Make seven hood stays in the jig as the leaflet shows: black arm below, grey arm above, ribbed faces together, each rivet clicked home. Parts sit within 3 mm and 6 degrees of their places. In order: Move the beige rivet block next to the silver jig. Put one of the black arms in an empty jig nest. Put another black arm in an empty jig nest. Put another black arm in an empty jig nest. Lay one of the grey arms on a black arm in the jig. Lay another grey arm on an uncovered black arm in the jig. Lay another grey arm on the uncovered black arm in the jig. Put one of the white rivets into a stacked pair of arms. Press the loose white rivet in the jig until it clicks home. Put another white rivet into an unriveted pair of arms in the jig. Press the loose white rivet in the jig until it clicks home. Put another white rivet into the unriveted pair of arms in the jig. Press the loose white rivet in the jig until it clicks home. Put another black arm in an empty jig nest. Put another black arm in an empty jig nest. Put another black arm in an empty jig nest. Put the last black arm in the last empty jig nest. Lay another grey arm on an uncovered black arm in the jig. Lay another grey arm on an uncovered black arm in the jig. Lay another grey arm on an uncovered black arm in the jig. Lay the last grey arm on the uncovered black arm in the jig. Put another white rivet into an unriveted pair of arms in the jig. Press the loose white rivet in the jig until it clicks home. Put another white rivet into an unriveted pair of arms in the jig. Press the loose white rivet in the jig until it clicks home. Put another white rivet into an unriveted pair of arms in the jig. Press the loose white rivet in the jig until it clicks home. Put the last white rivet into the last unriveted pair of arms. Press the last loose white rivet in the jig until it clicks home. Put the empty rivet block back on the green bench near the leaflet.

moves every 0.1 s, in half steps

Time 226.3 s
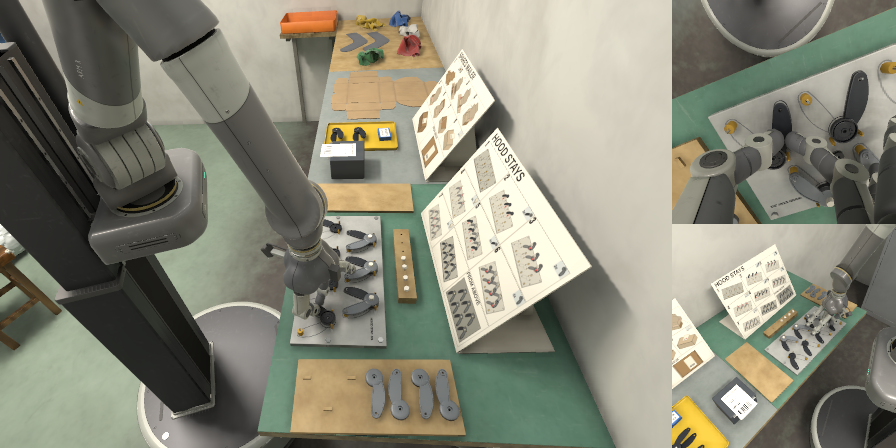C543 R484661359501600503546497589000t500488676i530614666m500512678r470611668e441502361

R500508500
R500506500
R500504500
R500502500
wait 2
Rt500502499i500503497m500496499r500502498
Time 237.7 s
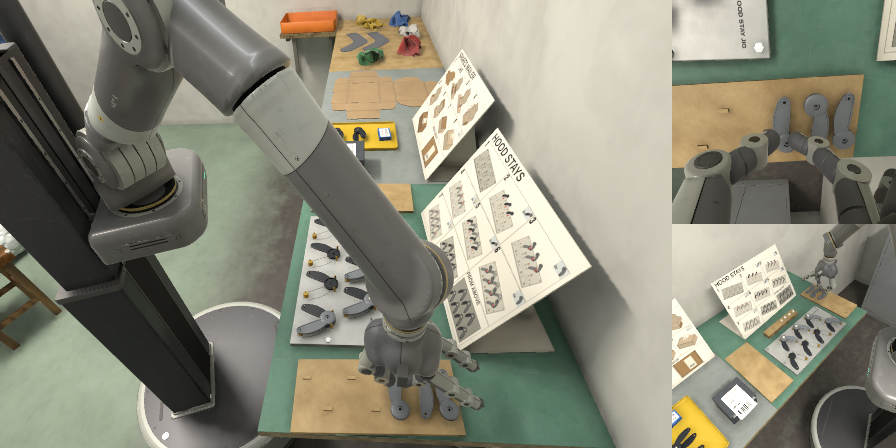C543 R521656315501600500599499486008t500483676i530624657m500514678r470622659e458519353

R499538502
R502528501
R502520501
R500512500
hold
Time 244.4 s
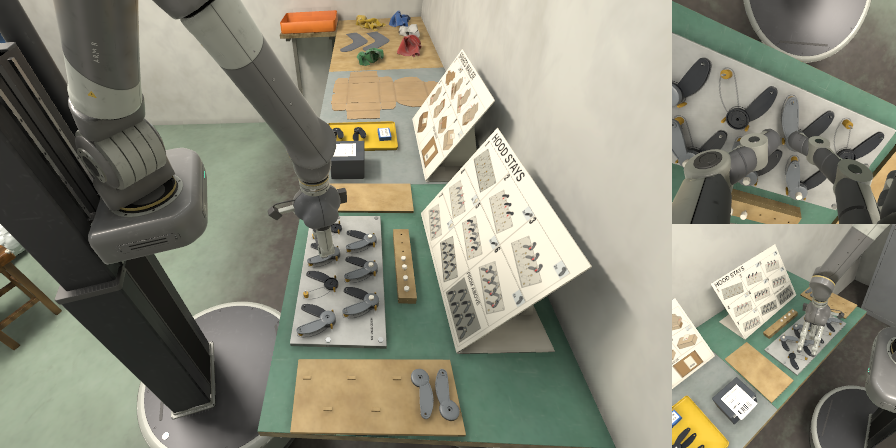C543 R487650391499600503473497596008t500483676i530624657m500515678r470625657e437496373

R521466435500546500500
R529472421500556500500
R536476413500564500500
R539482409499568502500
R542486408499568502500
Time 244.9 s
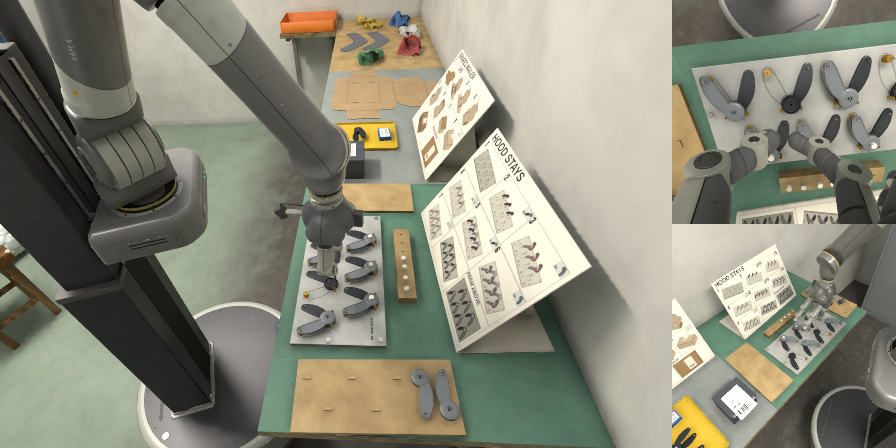C543 R495642369501600503528497596008t500483676i530624657m500515678r470625657e433495370

R548490410499568502500
R551494410497568500500
R554498410498566499500
R557500412498564499500
R560502412499564502500
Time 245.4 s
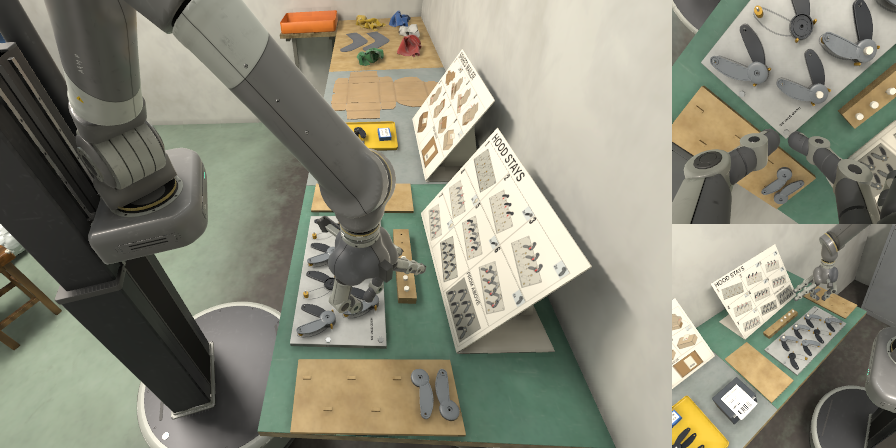C543 R510641344502600502581497559008t500483676i530624657m500515678r470625657e441502363

R563506414499564502500e545540469
R566512417498560499500
R565514419498558499500
R560518428498550499500
R554522438498542499500
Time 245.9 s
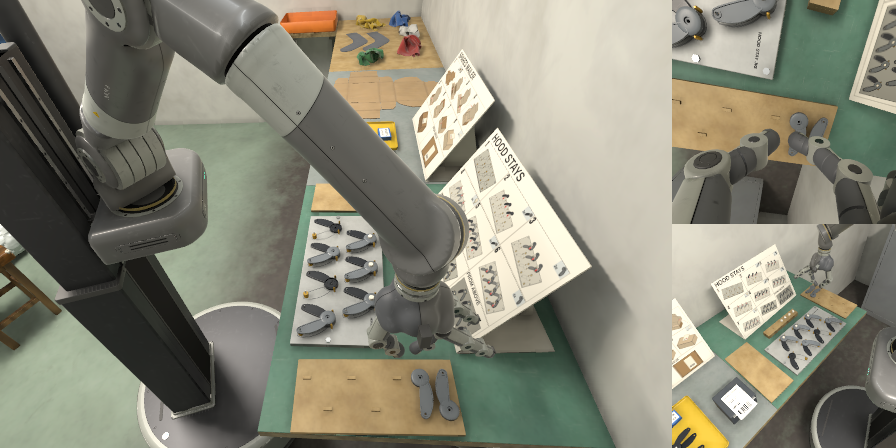C543 R527644321501600501600499505008t500483676i530624657m500515678r470625657e455515355

R544526451498532499500
R534526463498522499500
R523526477498510499500
R512524489498504499500
R504516495
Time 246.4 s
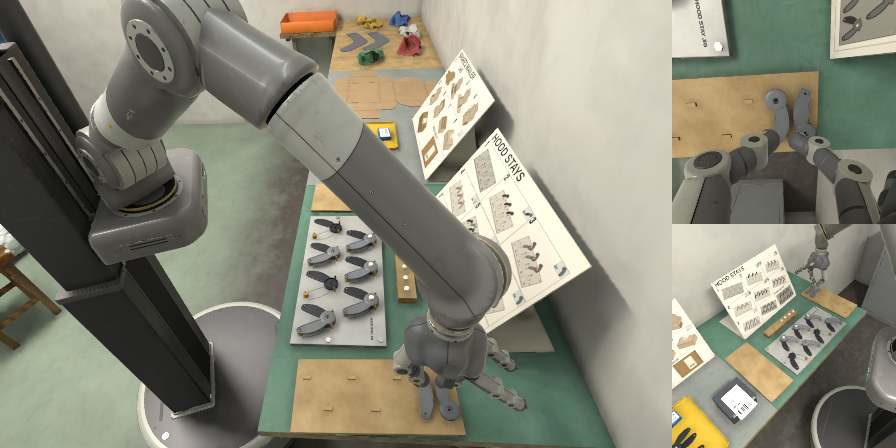C543 R536651312501600500599499486008t500483676i530624657m500515678r470625657e464526351

hold
hold
hold
hold
R499520502
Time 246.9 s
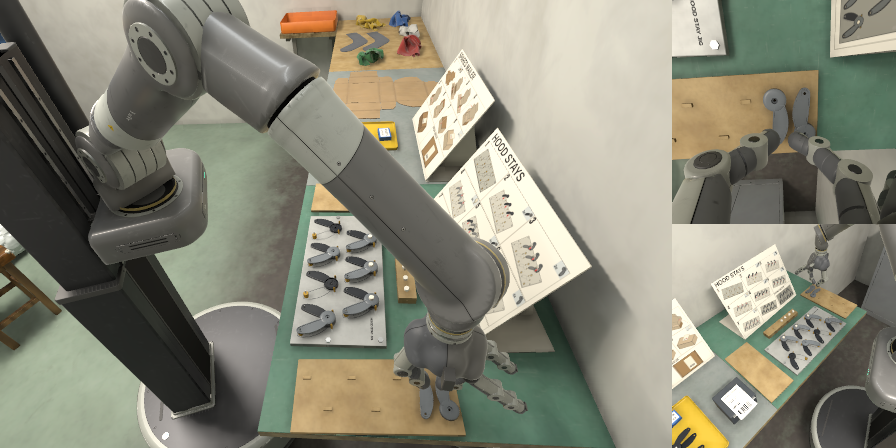C543 R536652312501600500599499486008t500483676i530624657m500515678r470625657e464526351

R496540502
R497542500
R500532500
R500522500
R499518502
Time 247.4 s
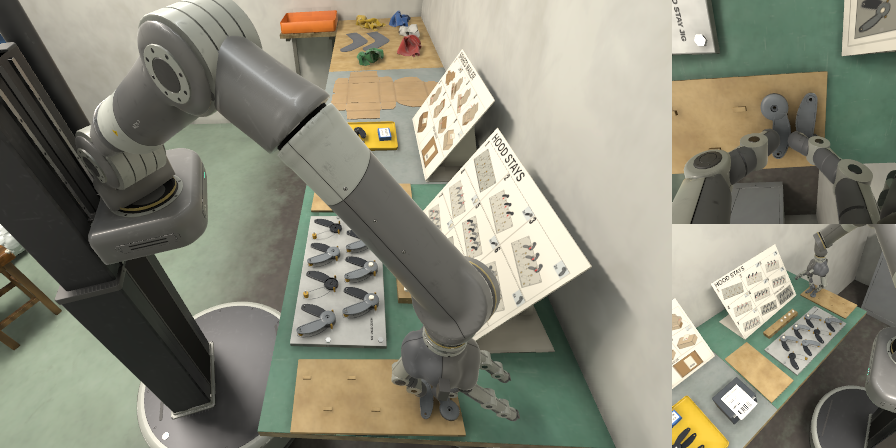C543 R535661312501600500599499486008t500483676i530624657m500515678r470625657e466530349

hold
R500502500
hold
Rt500505500m500495500
hold
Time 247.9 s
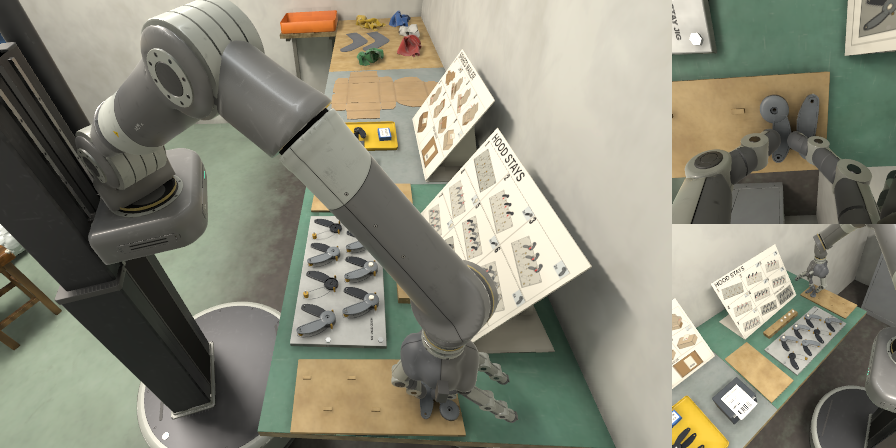C543 R535662312501600500599499486005t500485676i530624657m500513678r470625657e467531349

Rt500505500m500495500
Rt500505500m500495500
Rt500502499i500499501m500496498r500499501
Rt500502498i500495505m500495497r500496504
Ri500493506m500495497r500494505
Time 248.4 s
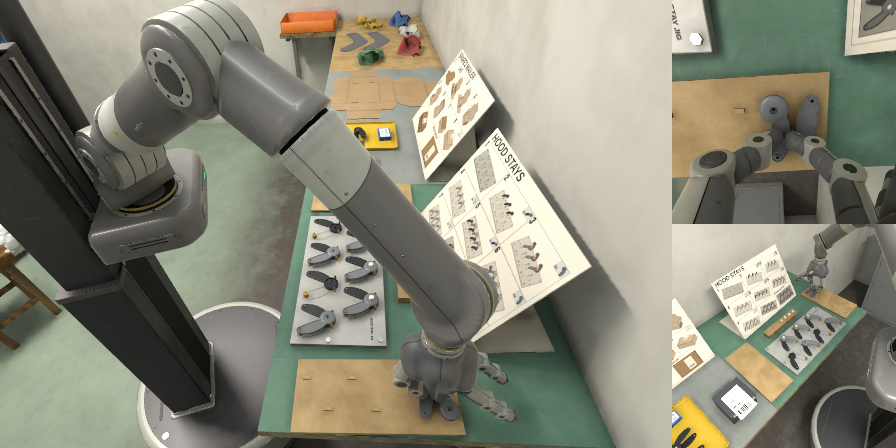C543 R535662312501600500599499486000t500487676i530622659m500510678r470623659e467531349

Ri500493506r500494505
Rt500503499r500495504
Ri500495503r500495504
hold
R499488502i500496502r500497502
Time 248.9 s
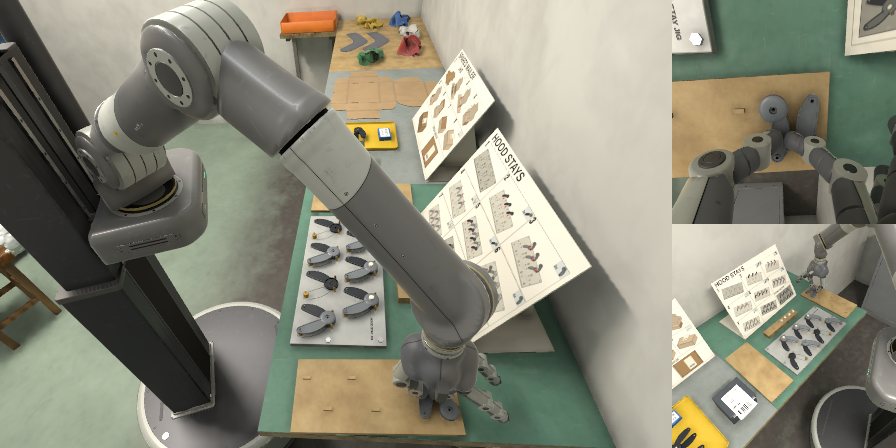C543 R535662312501600500599499486000t500487676i530614666m500510678r470615665e467531349

R498468503i500497502
R488454516498506499500
R470448535500516500500r500497502
R454452555500526500500
R440462570500536500500
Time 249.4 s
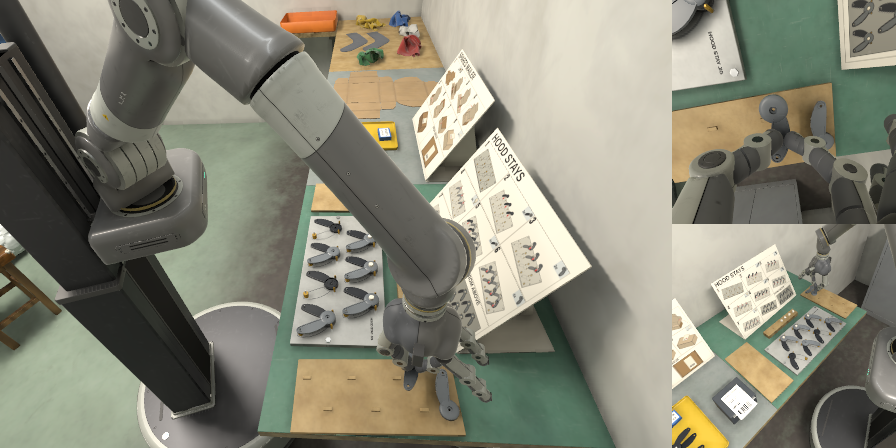C543 R527650321503600499596497471000t500487676i530611667m500510678r470612667e460519356

R431472581500542500500
R425478588500546500500
R421486593502550501500
R421492593502552501500
R422500592500550503500
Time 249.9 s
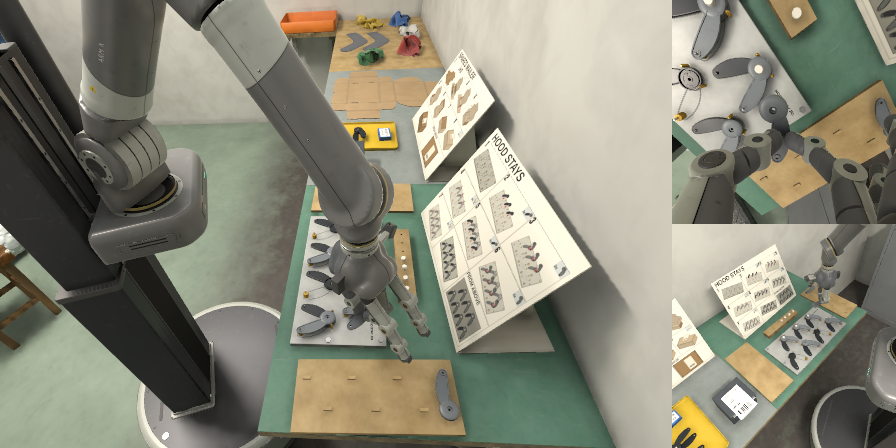C543 R506645346503600498572496431000t500487676i530611667m500510678r470611668e448502374

R422506592500550503500
R426512587502546501500
R431518581500542500500
R442524566500534500500
R456528552502526501500
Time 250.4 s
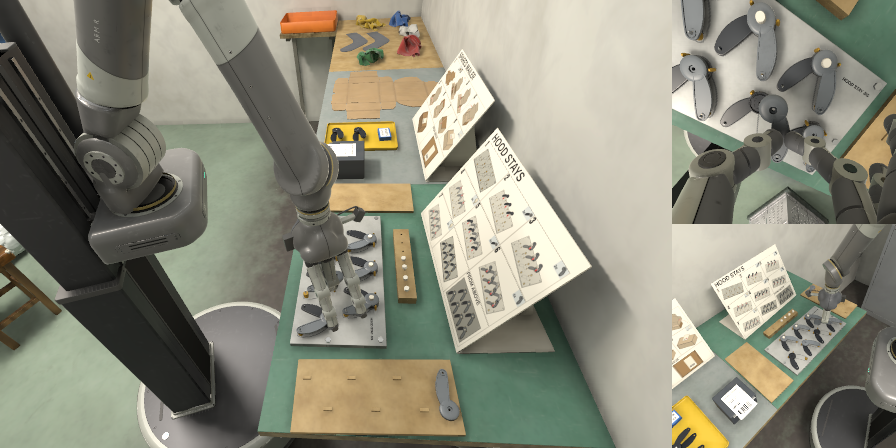C543 R487650367502600496540496408000t500487676i530611667m500510678r470611668e440495388

R471532533500516503500
R488532516
R495524506502500501500
R499512502
hold
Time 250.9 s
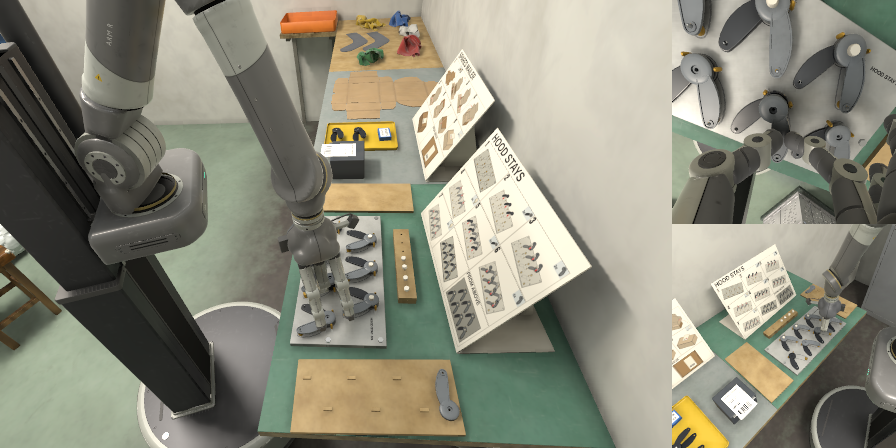C543 R484656371501600497535497407000t500487676i530611667m500510678r470611668e445498389

hold
R500498500
hold
hold
R500498500
hold
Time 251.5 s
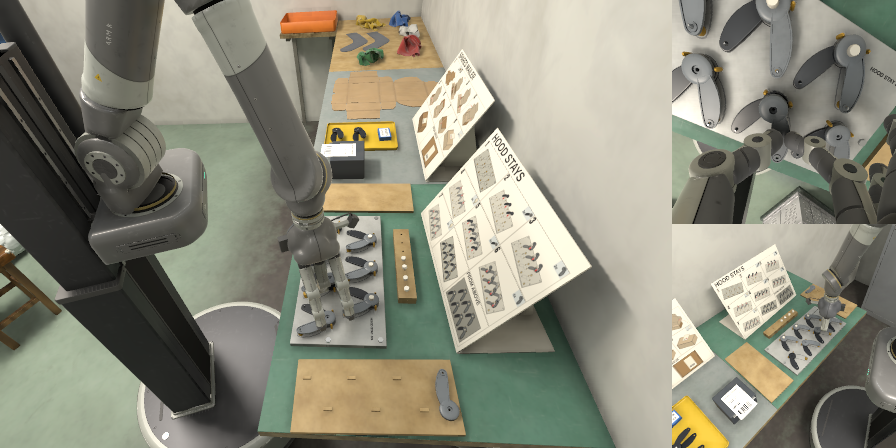C543 R484656371501600497536497407000t500487676i530611667m500510678r470611668e444498389

hold
hold
R501504498
R501506498498500499500
R501508498
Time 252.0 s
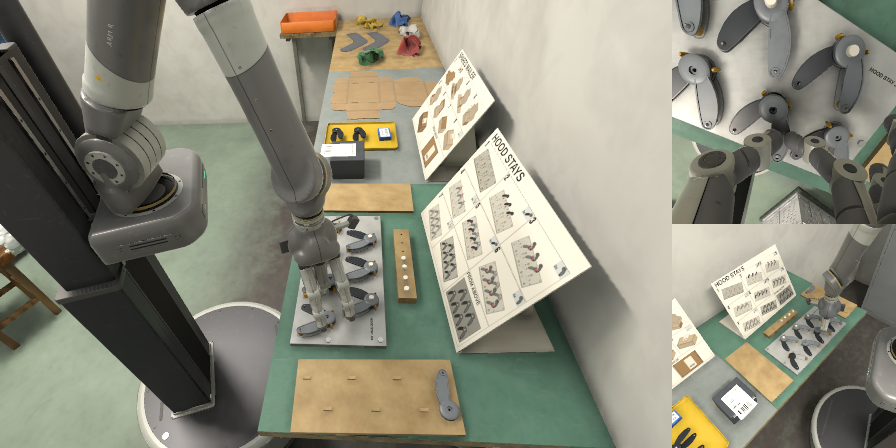C543 R485657370501600496536496407000t500487676i530611667m500510678r470611668e445498389

R500508500
R500510500
R500510500
R500508500
R500504500
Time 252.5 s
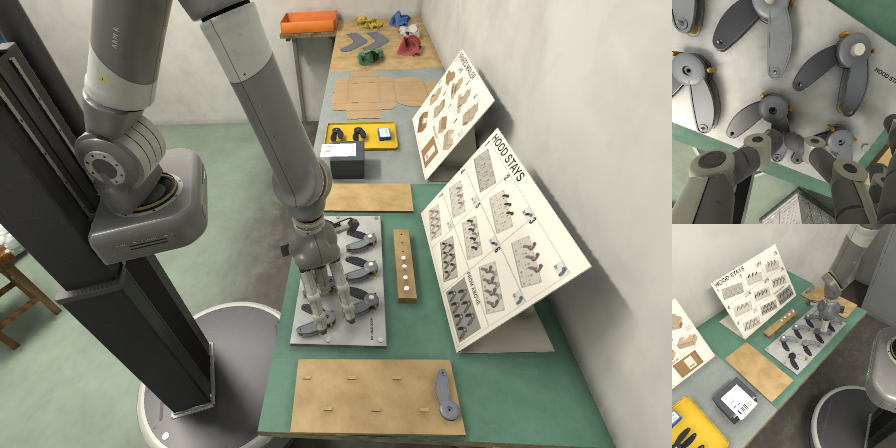C543 R485659370501600496536496407000t500487676i530611667m500510678r470611668e447499389

hold
hold
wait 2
R500502500
hold
hold
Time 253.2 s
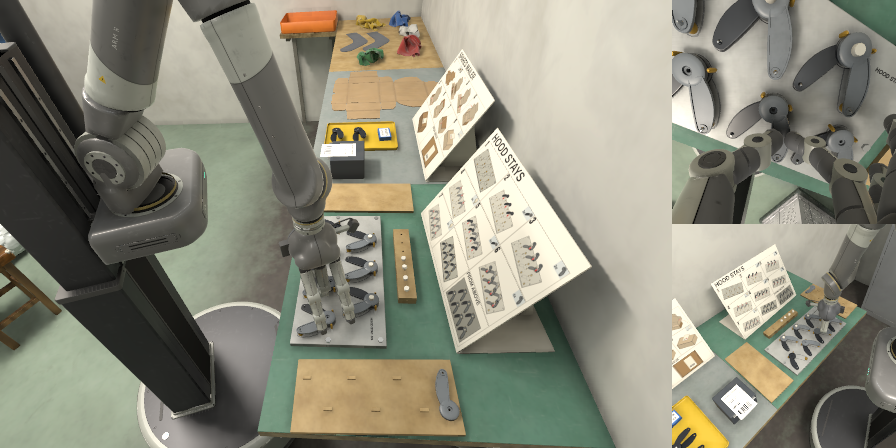C543 R485659370502600496536496407000t500487676i530611667m500510678r470611668e448499389

hold
Rt500501499i500503498m500498499r500503498
Rt500499500i500510493m500501500r500509493
Rt500497500i500512491m500504500r500513490
Rt500496500i500511492m500504500
Rr500506495
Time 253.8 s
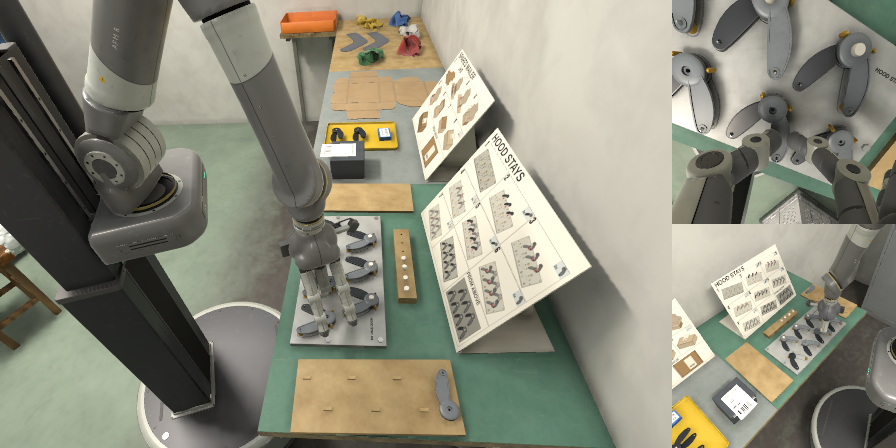C543 R485659370502600496536496407006t500485675i530624658m500514678r470624658e448500389

R500498500t500496500
R501480498
R506460492500498500500t500499500
R524450476500490500500t500501500e463482489
R545448456502478501500e476490476
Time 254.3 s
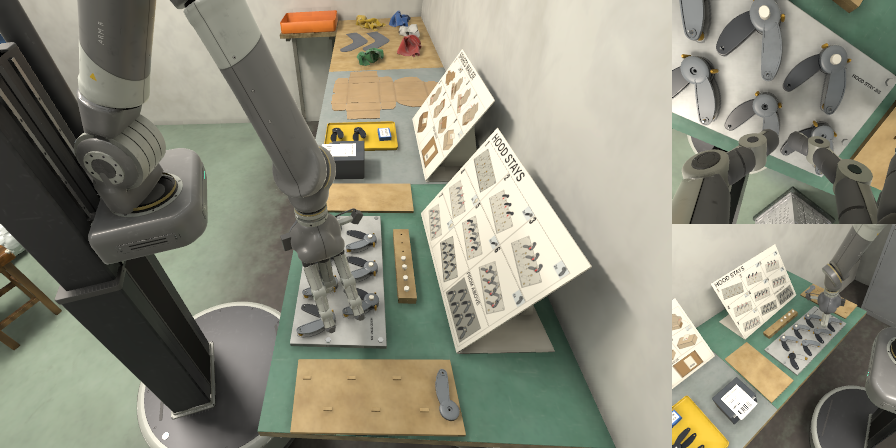C543 R488651367502600496541496409009t500482676i530624658m500514678r470625657e442496388

R563456437502468501500e498502470
R576466427502462501500e517512462
R583476421500456500500e530524452
R586482415500452500500
R587488413500450500500
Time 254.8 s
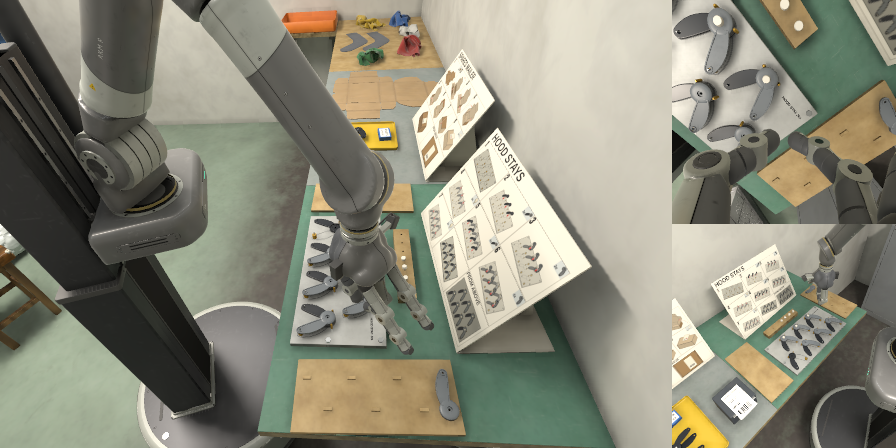C543 R510643346502600498574497433008t500483675i530624658m500515678r470625657e446500377

R590494413500450500500
R590500416500452500500
R587506416500452500500
R581512421498456499500
R573518428500460497500
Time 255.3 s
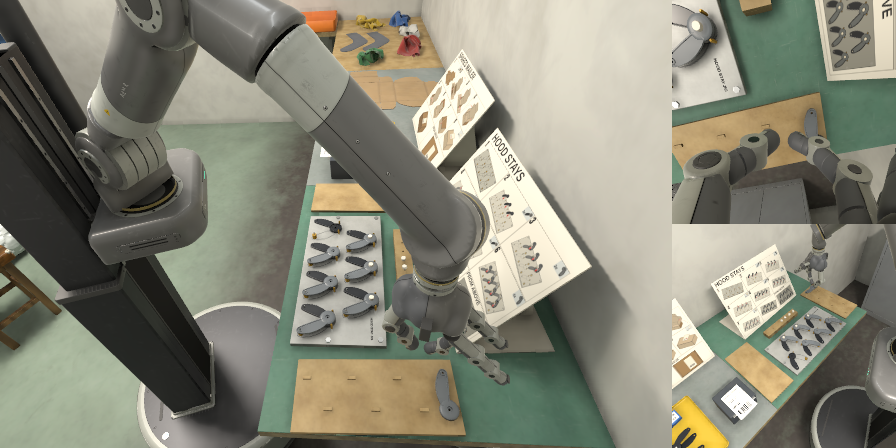C543 R534644323501600500596499472008t500483675i530624658m500515678r470625657e460516361

R559524442500468497500
R545528456498478499500
R528530474498488499500
R517526488
R507516495
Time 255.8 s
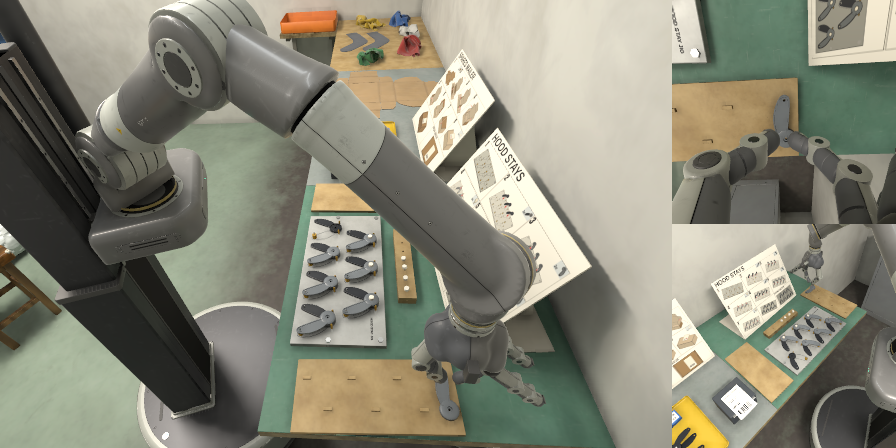C543 R543651314501600500599499487008t500483675i530624658m500515678r470625657e468530352

hold
hold
hold
R499520502
R498540503
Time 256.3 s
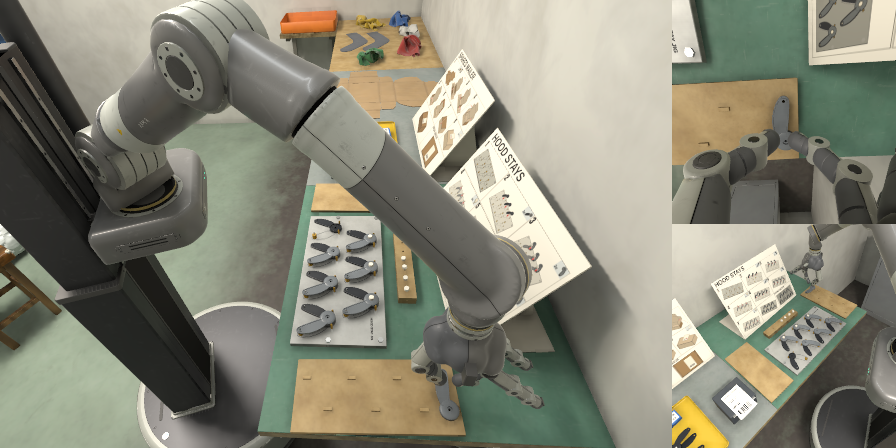C543 R543655314502600500599498487008t500483675i530624658m500515678r470625657e468531352

R497542500
R500532500
R500524500
R500516500
R500508500
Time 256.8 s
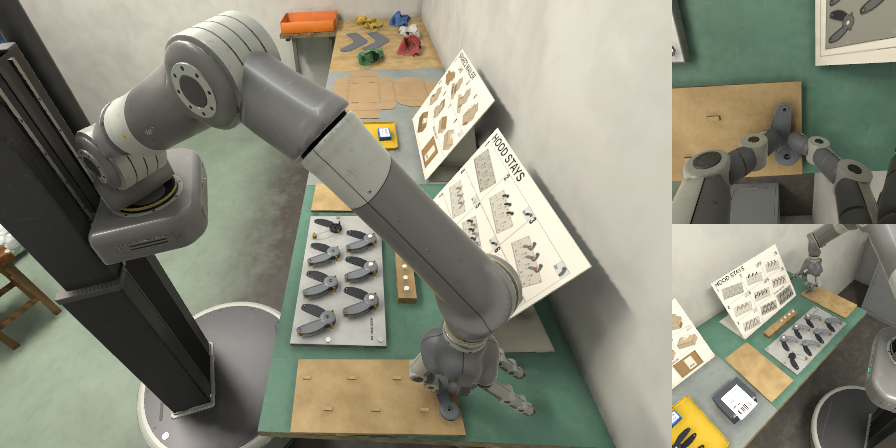C543 R543662314502600500599498487008t500483675i530624658m500515678r470625657e470535351

hold
hold
Rt500503500m500496500
Rt500504500m500495500
Rm500495500
Rt500504500m500495500
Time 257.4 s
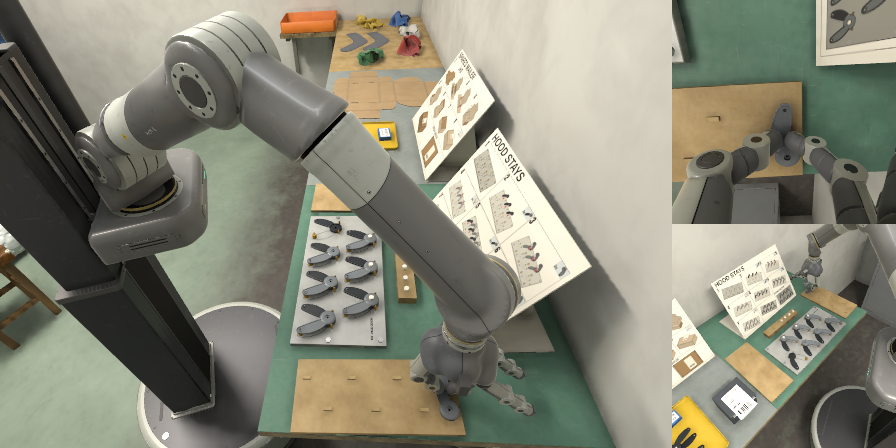C543 R543662314502600500599498487001t500486675i530624658m500510678r470625657e470535351

Rt500504500m500496500
Rt500501499i500500499m500497498r500499501
Rt500502499i500497502m500496498r500496503
Ri500496503r500495505
Ri500498501m500496498r500495504
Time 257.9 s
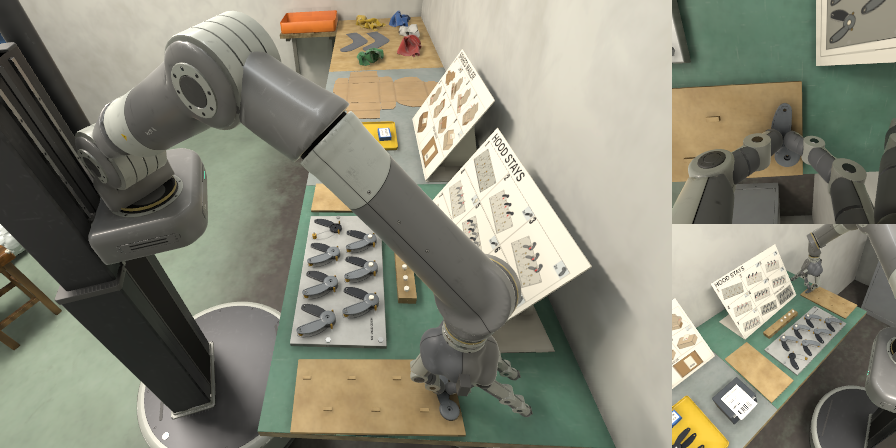C543 R543662314502600500599498487000t500486676i530616665m500510678r470620661e470535351

Ri500501499r500493505
hold
R500496500i500503497r500494505
R499478502
R498456503
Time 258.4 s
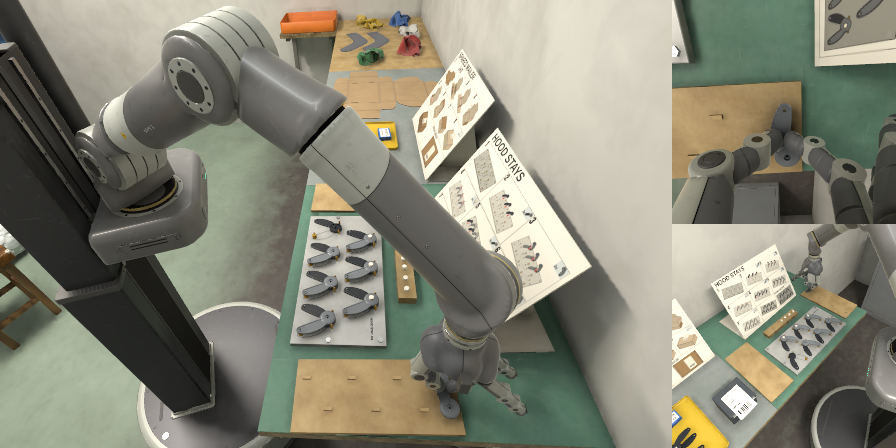C543 R543659314502600500599498487000t500486676i530611668m500510678r470613667e470534351

R493430509r500501499
R484414520500502500500r500503497
R470404538
R456404555r500499501
R447416570r500496503
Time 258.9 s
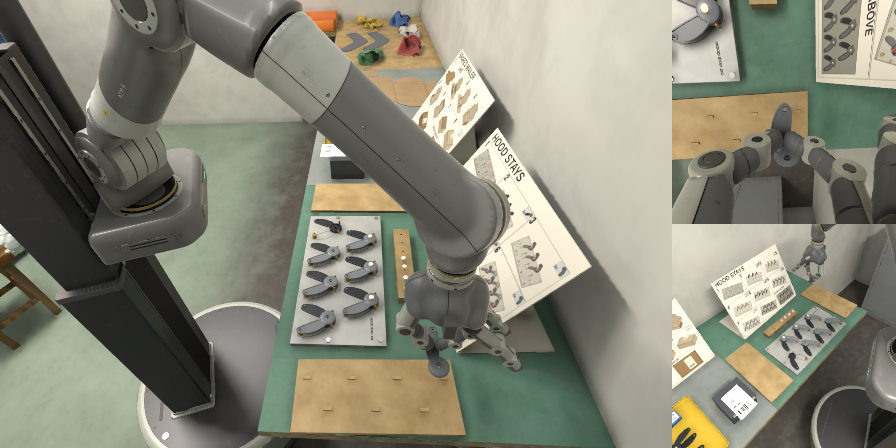C543 R535635324503600499599497486000t500486676i530611668m500510678r470614665e459516359

R441430581
R438442591r500499500
R437452596500498503500r500499500e432440551
R436462597500492503500
R440472595502486501500
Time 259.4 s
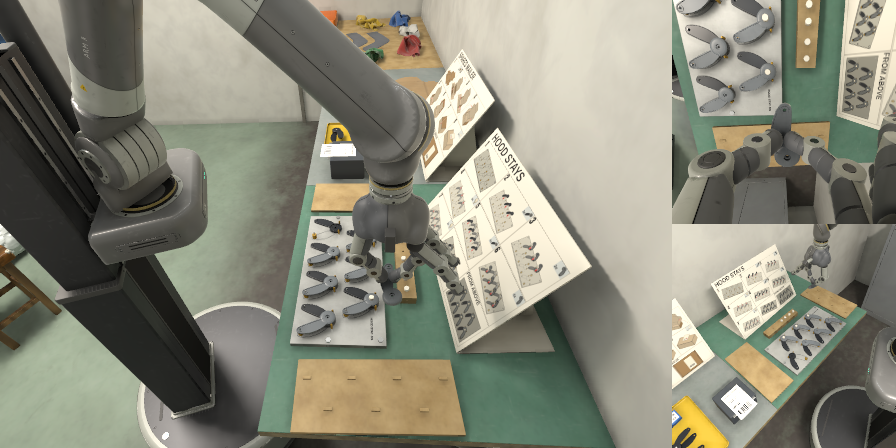C543 R518621349503600499599497490000t500486676i530611668m500510678r470610668e440497374

R445480592502474501500
R448486589502462504500
R451494591502450504500
R454500591502440501500
R456504590500432500500
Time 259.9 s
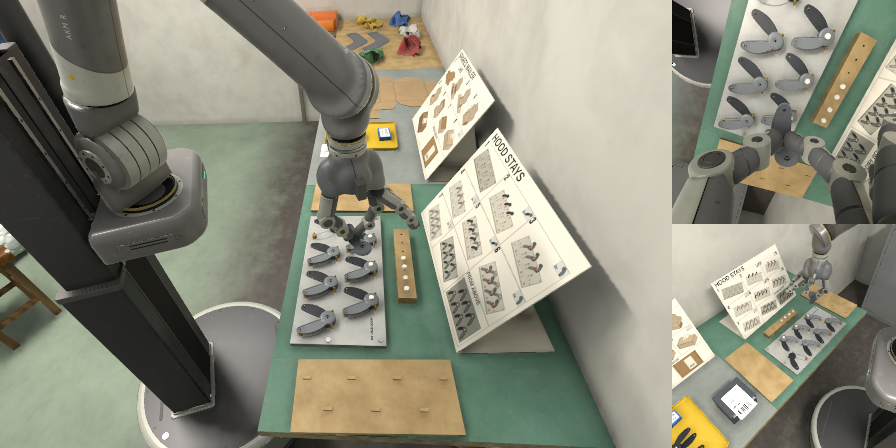C543 R504619374503600500594497535000t500486676i530611668m500510678r470610668e425490385

R458508589500426500500
R460516586502424501500
R465520582502422501500
R469526578502420501500
R472532574502420501500
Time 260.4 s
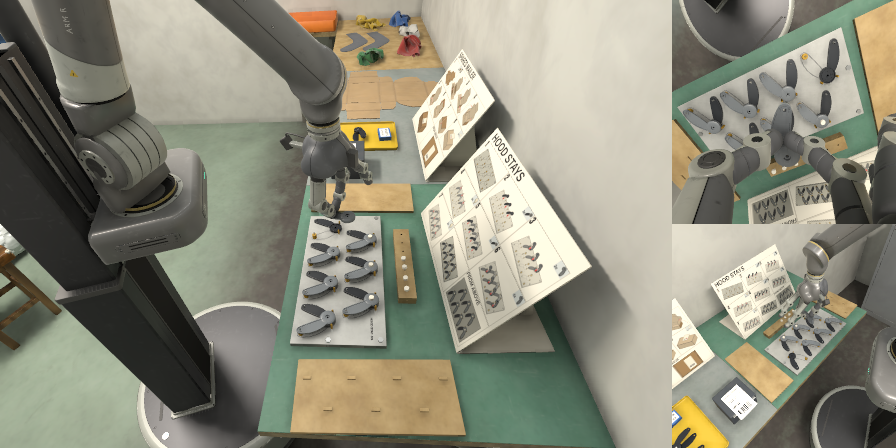C543 R494624397502600502544497590000t500486676i530611668m500510678r470610668e420488390

R474540571502422501500
R478546569502422501500
R482552562500430500500
R484560556501438498500
R487566546503452500500
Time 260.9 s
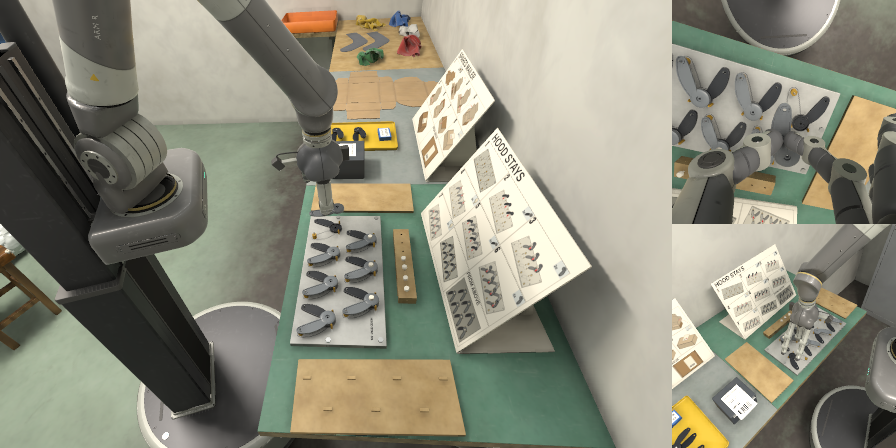C543 R488639415500600503478497598000t500486676i530611668m500510678r470610668e430491390

R491568534502464501500
R495566522500478500500
R496560515501490498500
R497548508
R499534502
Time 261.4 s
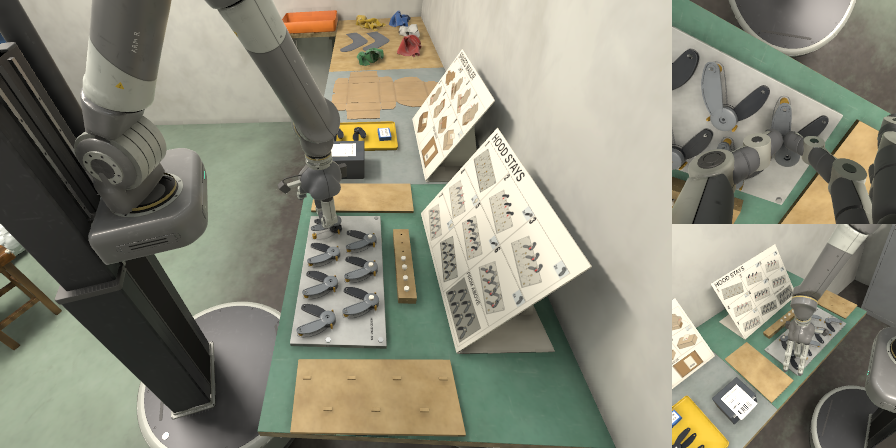C543 R487655419499600503464497593000t500486676i530611668m500510678r470610668e447499391

R501516498
R498504499
hold
hold
R502502501
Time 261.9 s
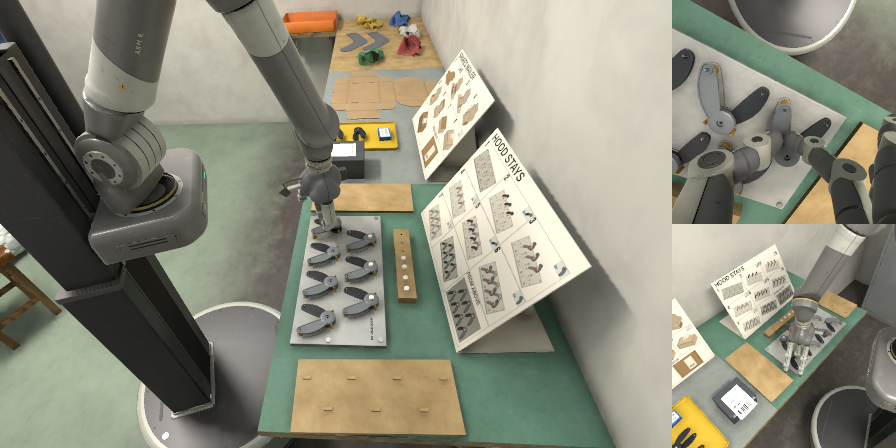C543 R487656419499600503464497593000t500486676i530611668m500510678r470610668e448500392

R500504503
R499506502
R500508500
R500510500
R500508500
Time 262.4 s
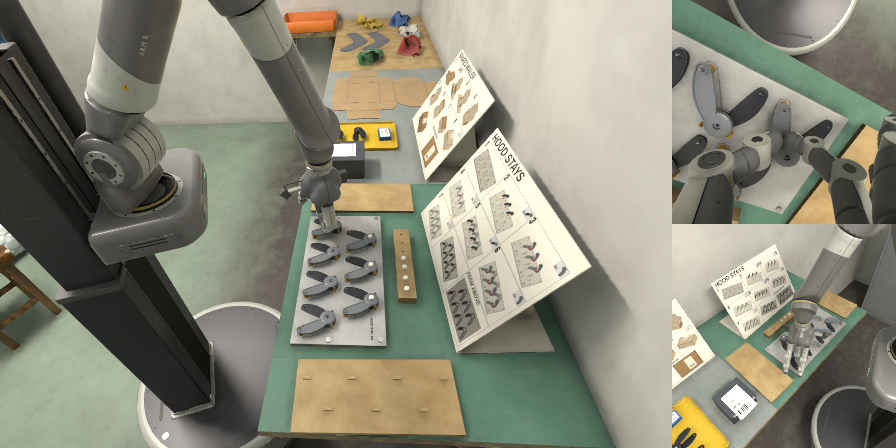C543 R487659419499600503464497593000t500486676i530611668m500510678r470610668e450501393

R500506500
R500504500
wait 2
Ri500505496
Rt500501499i500509493m500498499r500504498
Rt500499500i500508494m500502500r500510493
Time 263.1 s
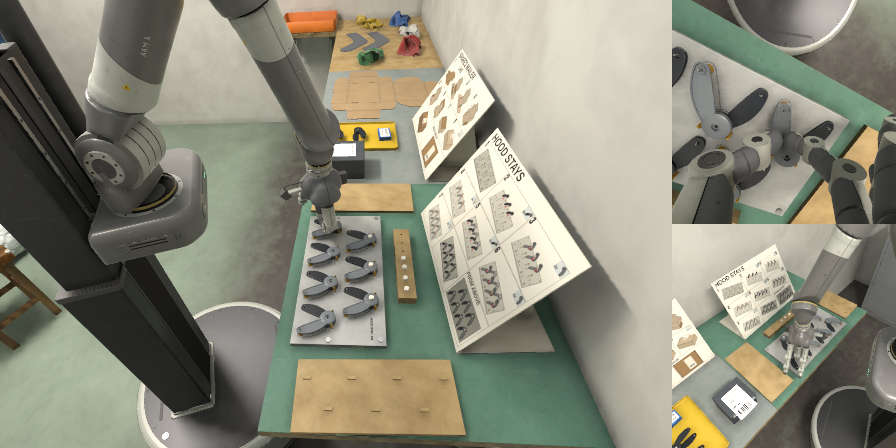C543 R487659419499600503464497593000t500486676i530612668m500510678r470612667e451501393

Rt500497500m500505500r500512491
Ri500510491r500510492
Ri500508493
R500498500i500505496
R501482498i500505496
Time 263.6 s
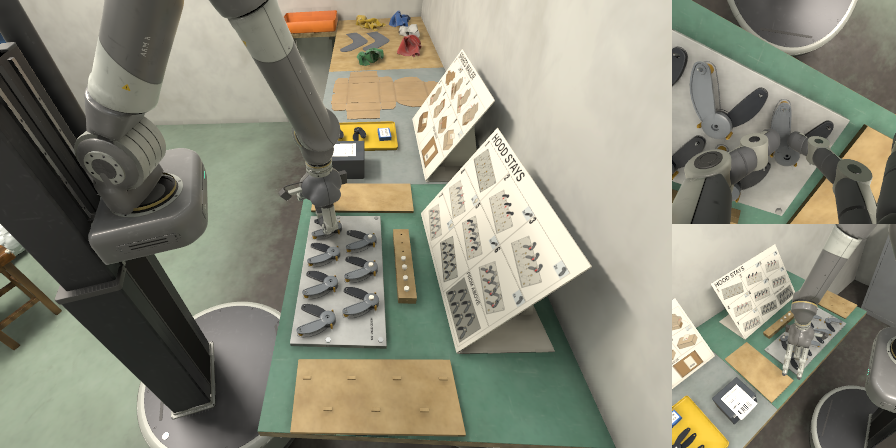C543 R487659419499600503464497593008t500483676i530622659m500514678r470625657e451501393

R507462495500498500500
R524456486500486500500
R543460475500474500500t500496500m500504500
R560466466500462500500t500494500i500502498m500506500
R571472459500452500500t500495500
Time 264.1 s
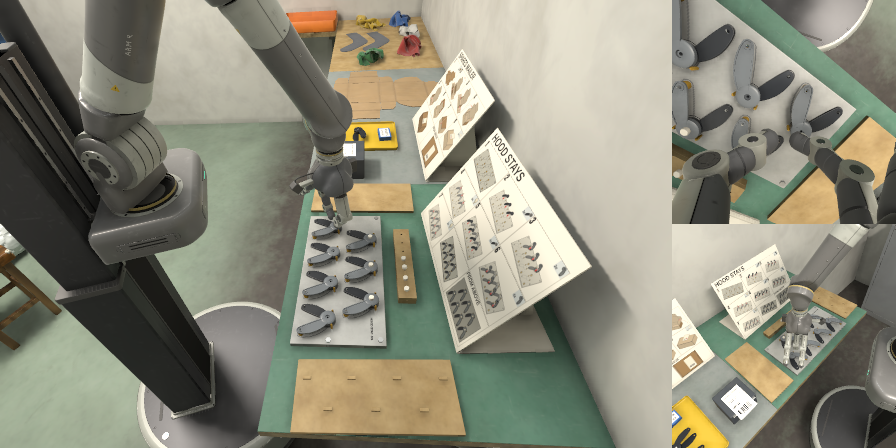C543 R495649414499600503447497585014t500480676i530623658m500517678r470625657e446499386

R581482452499442502500
R589488446498436499500
R592494445498434499500
R591500447498434499500
R584508452500440497500
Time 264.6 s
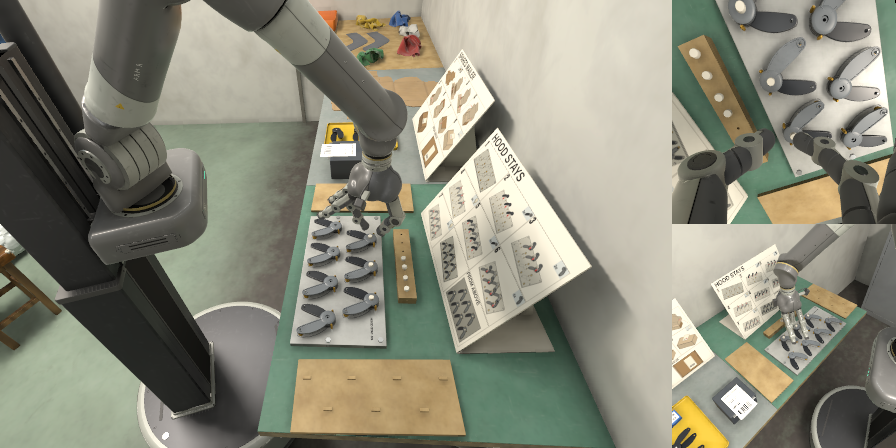C543 R520646400497600501408497540019t500478676i530623659m500520678r470625657e456508372

R572512458500448497500
R557516466500460497500
R544522474498472499500
R529524482498482499500
R517524491500492497500
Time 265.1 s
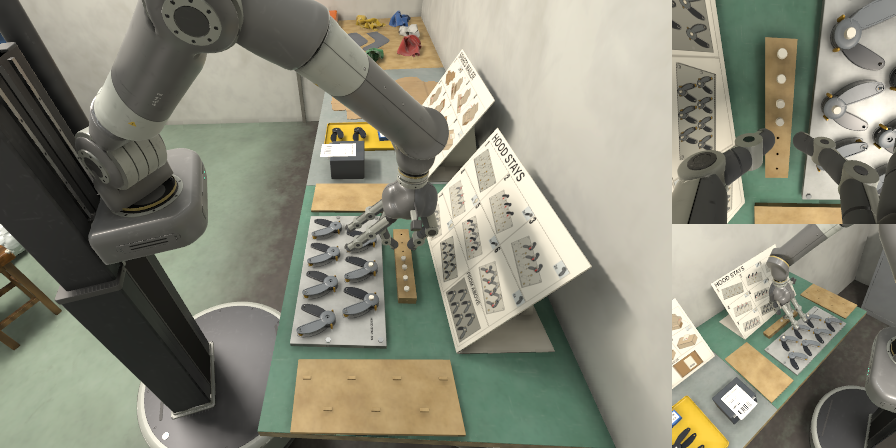C543 R534651391497600500400497505019t500478676i530623659m500520678r470625657e465518365

R507514498500498497500
R500504500
hold
hold
R501514498
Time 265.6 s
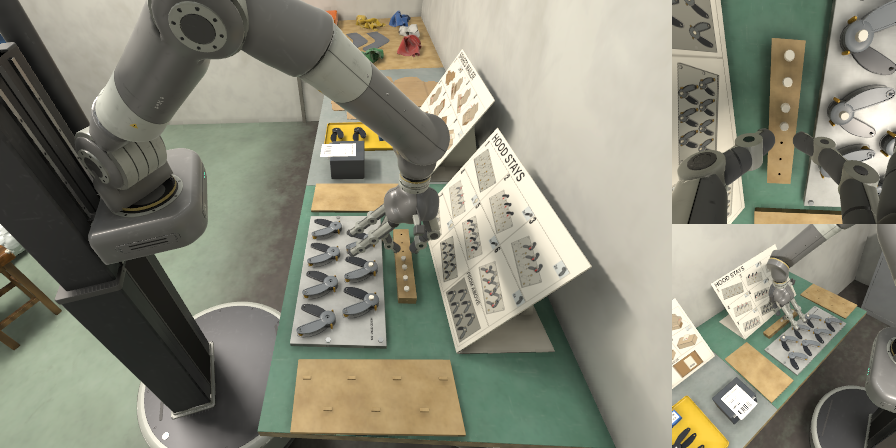C543 R535653391498600500400498505019t500478676i530623659m500520678r470625657e465519365

R502528497e513520490
R501530498
R498524499
R499516502
R499512502
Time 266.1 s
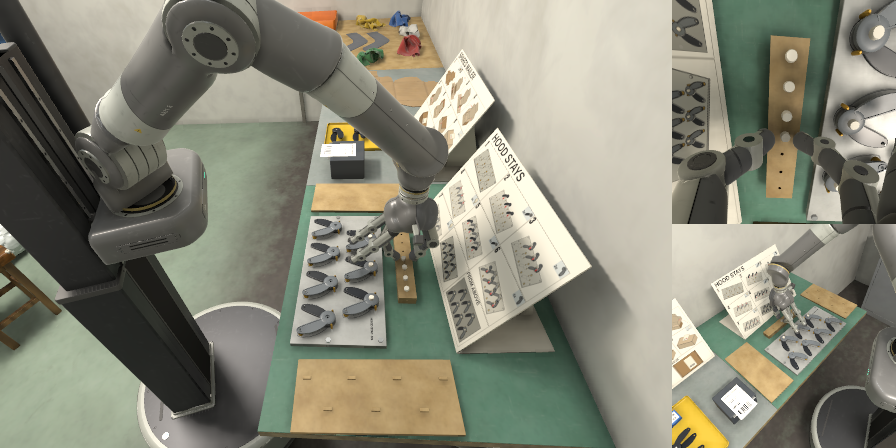C543 R535659391498600500400498505019t500478676i530623659m500520678r470625657e468524364

hold
R500502500
R500500500t500505500i500502498m500496500
Rt500506500m500495500
hold
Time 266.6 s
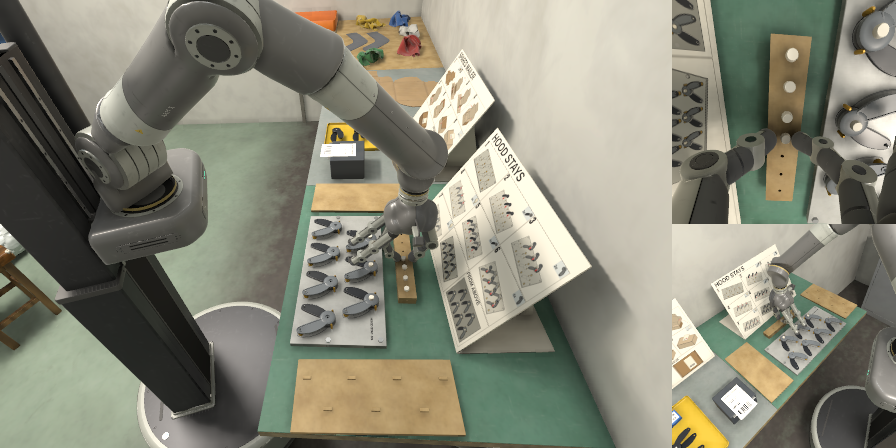C543 R536660391499600500400499505016t500479676i530622659m500519678r470625657e469524364

Rt500506500m500495500
Rt500506500m500495500
Rt500501500m500499500
Rt500503498i500501499m500494497r500498501
Rt500504497i500497503m500492496r500494505
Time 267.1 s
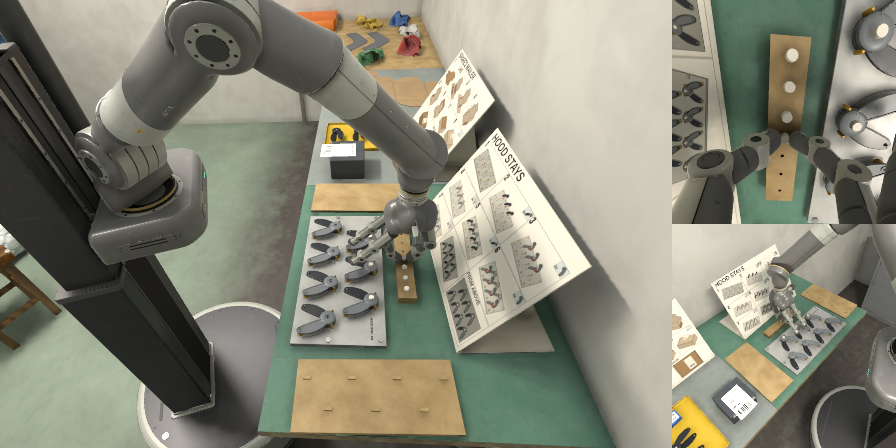C543 R535660391499600500400499505008t500484676i530622660m500515678r470624658e469524364

Ri500494505r500493506
Rt500506498i500493505m500492497r500492506
R500498500i500494505r500492506
Ri500494504r500492506
Ri500493504r500492505
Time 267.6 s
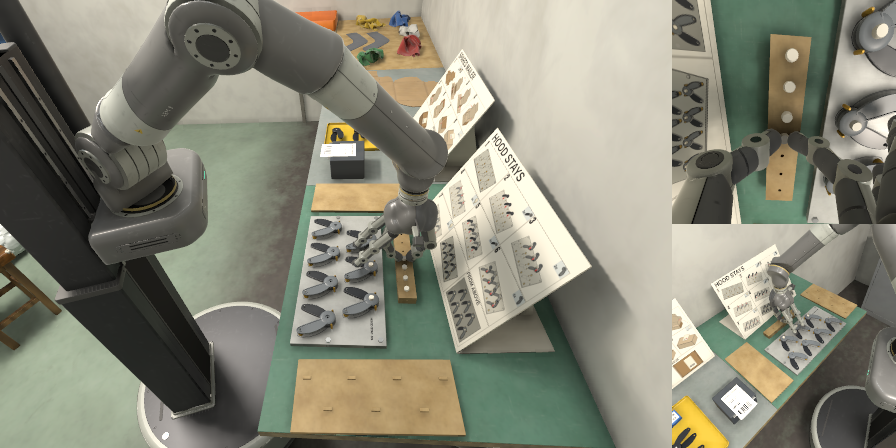C543 R535660391499600500400499505006t500485676i530613667m500514678r470613666e469524364

Ri500495503r500492505
Ri500494503r500494504
R500498500i500493504r500494504
R500484500
R499468502i500495502r500498501
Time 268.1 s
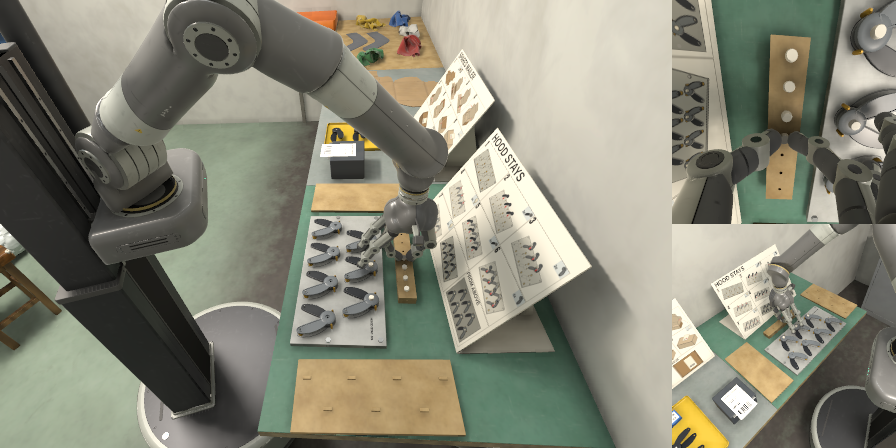C543 R536659391499600500400499505006t500485676i530603673m500514678r470603673e468523364

R488452508
R473442522
R443448546
R415464568r500499500
R402482578
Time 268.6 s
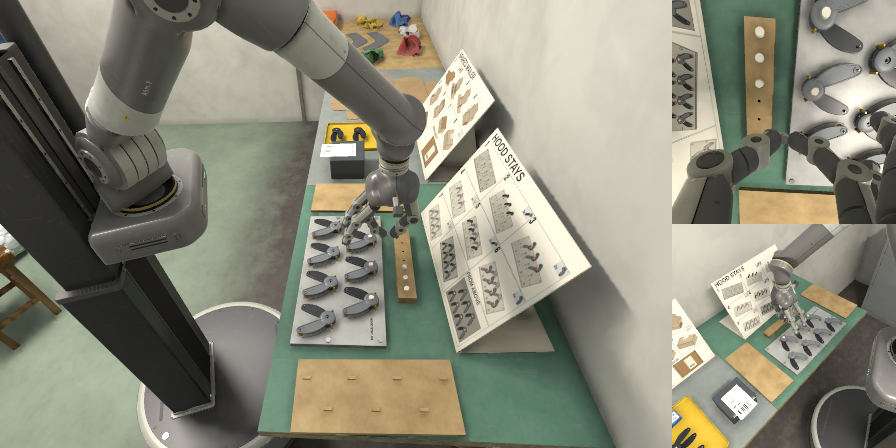C543 R523646400499600500400499505006t500485676i530600673m500514678r470602673e458511369

R401496580
R403508577r500499500
R410518574
R427526560
R446528542
